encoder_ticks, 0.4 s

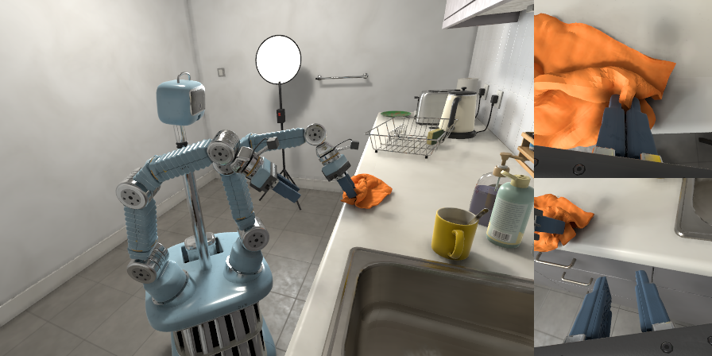R joints -59 26 -2 64 0 58 167, 388 242 1007, 29 71 -64, 92 -38 0, 29. L joints 86 -36 28 96 20 66 155, 335 476 928, 47 33 -82, 58 -82 0, 6. Torso joints 252. Camera 1012 -49 1350, -87 30 -39, 36 93 -7
1371,2343,2028,2771,2052,2708,3949,29,3025,1643,2365,3144,2277,2800,3809,6,252

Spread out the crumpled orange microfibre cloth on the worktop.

1309,2375,2046,2827,2047,2586,3978,29,3058,1687,2420,3098,2264,2793,3832,30,252
